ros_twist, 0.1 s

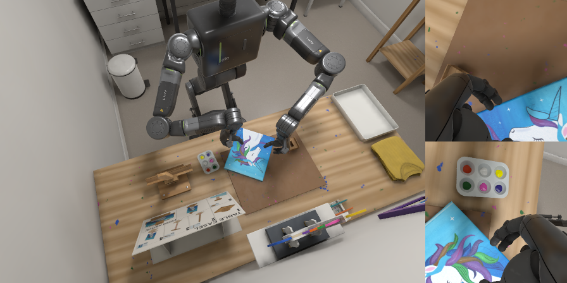R 354 -115 115, 30 50 -81, -49 -65 -58, 50, tips 15 14 125, 24 79 125, 6 79 126, -10 40 66, -21 39 60. L 449 32 102, -32 -44 -84, -47 -70 54, 49, tips 15 -14 124, 23 -79 125, 6 -79 125, -10 -40 66, -21 -40 59. Base. Camera 740 -417 1145, -39 18 -90, 43 90 -1

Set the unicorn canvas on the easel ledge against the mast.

right_twist: {linear: {x: -0.079, y: 0.000, z: -0.085}, angular: {x: -0.14, y: -0.12, z: -0.68}}
right_gripper: {position: 0.049}
right_thumb: {thumb_x: 0.000, thumb_y: 0.000, thumb_z: 0.000}
right_index: {index_x: 0.000, index_y: 0.000, index_z: 0.000}
right_middle: {middle_x: 0.000, middle_y: 0.000, middle_z: 0.000}
right_ring: {ring_x: 0.000, ring_y: 0.000, ring_z: 0.000}
right_little: {little_x: 0.000, little_y: 0.000, little_z: 0.000}
left_twist: {linear: {x: 0.079, y: -0.034, z: -0.042}, angular: {x: -0.13, y: 0.02, z: -0.61}}
left_gripper: {position: 0.049}
left_thumb: {thumb_x: 0.000, thumb_y: 0.000, thumb_z: 0.000}
left_index: {index_x: 0.000, index_y: 0.000, index_z: 0.000}
left_middle: {middle_x: 0.000, middle_y: 0.000, middle_z: 0.000}
left_ring: {ring_x: 0.000, ring_y: 0.000, ring_z: 0.000}
left_little: {little_x: 0.000, little_y: 0.000, little_z: 0.000}
cmd_vel: {linear: {x: 0.000, y: 0.000}, angular: {z: 0.00}}
